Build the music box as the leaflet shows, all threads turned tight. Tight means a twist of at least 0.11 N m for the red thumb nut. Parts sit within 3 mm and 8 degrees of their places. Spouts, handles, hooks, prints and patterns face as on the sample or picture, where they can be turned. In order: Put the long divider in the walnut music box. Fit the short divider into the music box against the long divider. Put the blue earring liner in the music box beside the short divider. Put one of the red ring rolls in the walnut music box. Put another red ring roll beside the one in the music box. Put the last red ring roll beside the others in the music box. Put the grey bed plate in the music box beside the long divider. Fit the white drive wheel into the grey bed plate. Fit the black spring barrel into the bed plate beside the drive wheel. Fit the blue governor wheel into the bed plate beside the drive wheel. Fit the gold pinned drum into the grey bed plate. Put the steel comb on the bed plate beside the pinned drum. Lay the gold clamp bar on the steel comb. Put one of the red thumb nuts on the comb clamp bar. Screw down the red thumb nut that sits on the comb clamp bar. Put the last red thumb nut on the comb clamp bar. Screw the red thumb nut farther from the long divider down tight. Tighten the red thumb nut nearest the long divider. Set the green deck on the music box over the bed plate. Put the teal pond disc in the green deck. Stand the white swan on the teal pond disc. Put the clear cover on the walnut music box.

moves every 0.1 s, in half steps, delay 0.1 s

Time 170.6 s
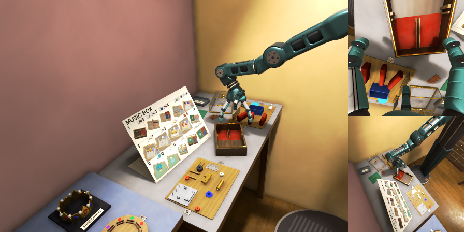C529 R563662525500600500426500567148t500416653i573542653m427542653e599580500

hold
R501500502500504500500t500506500i495497500m505497500
R502500505500512500500t500512500i490494500m510494500
R500500515501526502500t500511500i490494500m510494500
R498500525502538505500t500509500i491495500m509495500
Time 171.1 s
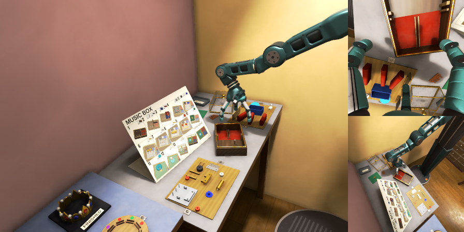C529 R564663527500600500433500574131t500426653i564537653m436537653e599578502

R499498531502550505500t500506500i491495500m509495500
R506500533502560504500t500505500i491495500m509495500
R511500530498566501500t500505500i491495500m509495500
R518502525497568497500t500507500i491495500m509495500
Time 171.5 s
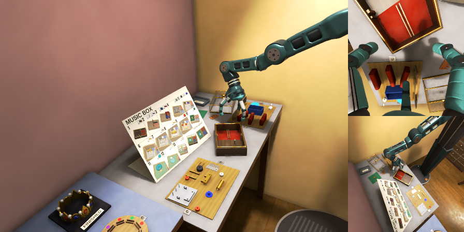C529 R564662533498600502468498595110t500434653i554531653m446531653e604579506

R516500526496566495500t500508500i491495500m509495500
R512500527497566497500t500508500i490494500m510494500
R509498531498568501500t500508500i490494500m510494500
R510502528501568502500t500508500i490494500m510494500
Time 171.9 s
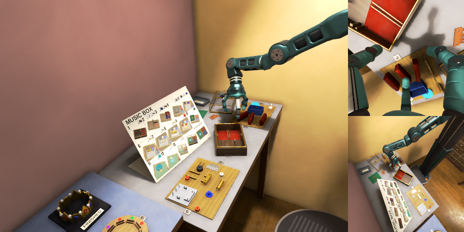C529 R567662539500600500517500599087t500443653i543525653m457525653e610583509

R511502530500568500500t500508500i490494500m510494500
R508500529500568500500t500508500i489494500m511494500
R507500532500568500500t500511500i489494500m511494500
R509500531500570500500t500512500i489493500m511493500
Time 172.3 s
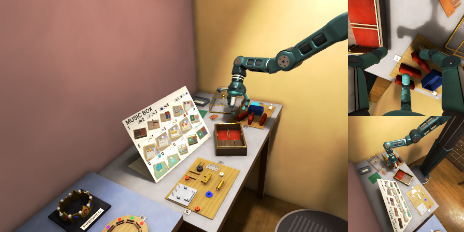C529 R569662545500600500562500578061t500454653i530518653m470518653e618590507

R509500531500568500500t500513500i489493500m511493500
R508500529502568499500t500513499i494497499m506497499
R508502529502568499500t500513499i495497499m505497499
R508504529501568502500t500507499i498499499m502499499
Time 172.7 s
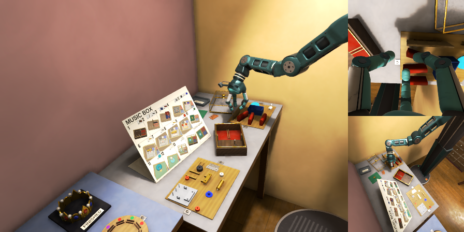C529 R571663552501600500592500539036t500470652i521512652m479512652e623595504

R509506531501568502500t500506497i488493495m512493495
R509510531502568499500t500501500i499499500m501499500
R509514531502568499500t500503501
R508518529500568500500t500501502
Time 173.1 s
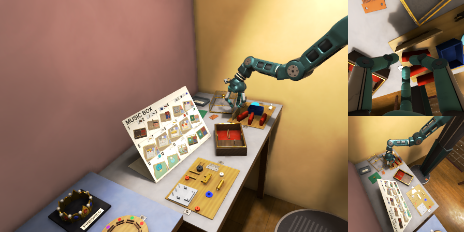C529 R573665558500600500599500490026t500475652i517510651m483510651e626599502

R508516529500564500500t500503501
R507516525500556500500t500507497i491495496m509495496
R504512518502542499500t500515493i480488489m520489489
R501508513502528499500t500500501i502501501m498501501
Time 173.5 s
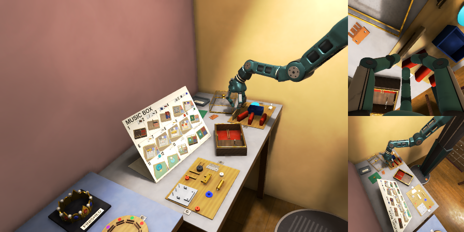C529 R574668564500600500587500452011t500483650i511506649m489506649e626599501

R501504506502516499500t500495503
R502502504
hold
hold
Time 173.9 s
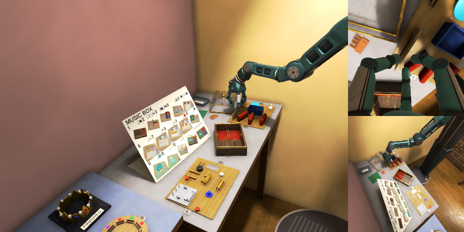C529 R574668565500600500584500445026t500478652i518511652m482511652e625599501

hold
R503508501
R505520502
R506530504
R504536505498498501500
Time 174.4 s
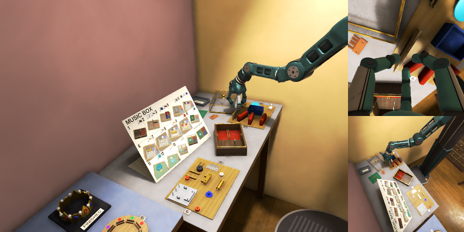C529 R575671565500600500584500445027t500478653i519511652m481511652e625598502

R502530504
R502522499
R500510500
R499504498
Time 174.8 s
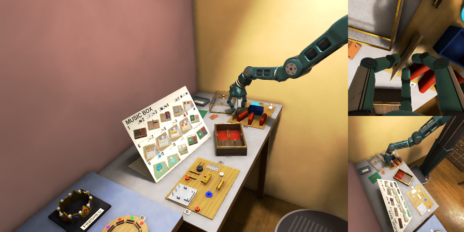C529 R576677565500600499584500446027t500478653i519511652m481511652e624596504

hold
hold
Rt500503500i498499500m502499500
Rt500505500i496498500m504498500
Rt500505500m504497500
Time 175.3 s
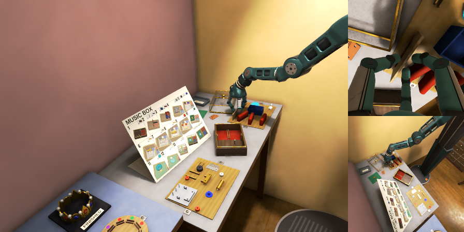C529 R576677565500600500584500446025t500479653i518511653m482511653e624596504

Rt500505500i496497500m504497500
Rt500505500i496497500m505497500
Rt500505500i496497500
Rt500505500i495497500m505497500
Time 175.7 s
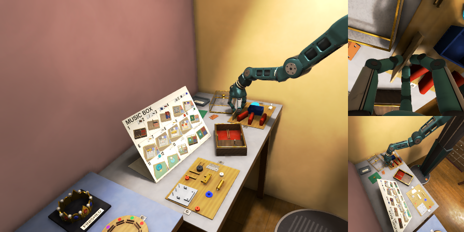C529 R576677565500600500584500446013t500486653i513508653m487508653e624596504

Ri495497500m505497500
Rt500500499i495497500m501500500
Rt500500499i494497499
Ri493496499
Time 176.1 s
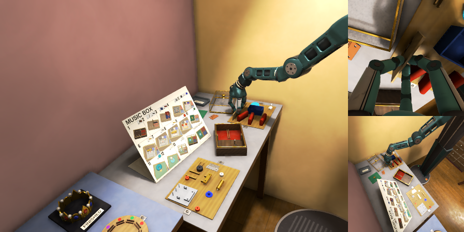C529 R576677565500600500584500446008t500486653i510506654m489506653e624596504

Rt500511496i489494493m512493494
Rt500519490i481489485m522488486
Rt500525486i475486479m527485480
Rm523487483
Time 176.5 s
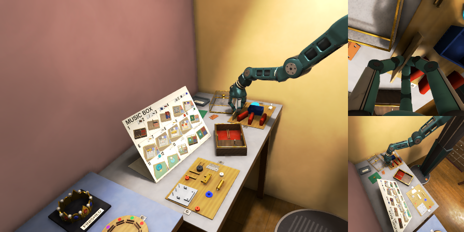C529 R576677565500600500584500446001t500487653i506503652m494504651e624596504

R500494500i477486481m522487483
R500488500t500523486i478486481
R502478499i478486481
R502466499i478486482m521487484
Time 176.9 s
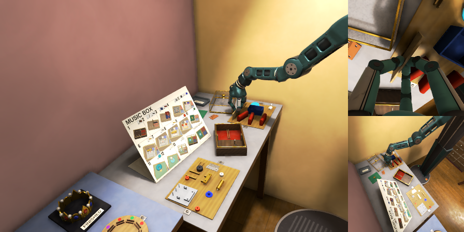C529 R575675565500600500584500446000t500488653i506503652m494503651e625597503

R500458500i478486482m521487484
R500458500i478486482m521487484
R500466500i479485482m521487484
R500476500i479485482m521487484
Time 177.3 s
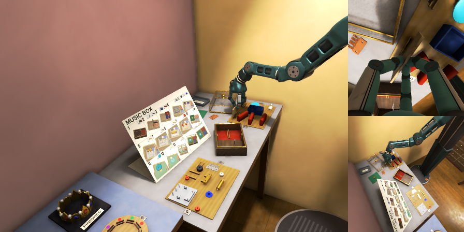C529 R576667565500600500584500446000t500488653i506503652m494503651e626599501

R500488500i479485482m521487484
Ri479485482m521487484
Ri479485482m521486484
Ri479485483m520486484
Rt500524486i480484483m520486484
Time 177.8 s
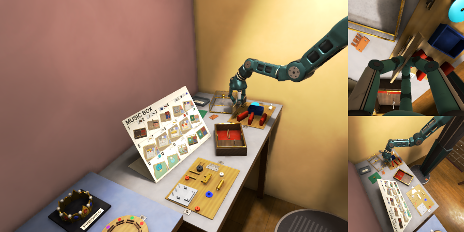C529 R576665565500600500584500446000t500488653i506503652m494503651e626599501

R497498493500492500500i480484483m520486484
R492494482500482500500i480484483m520486484
R485492465500468500500i480484483m520486484
R481488452500456500500i480484483m520486484
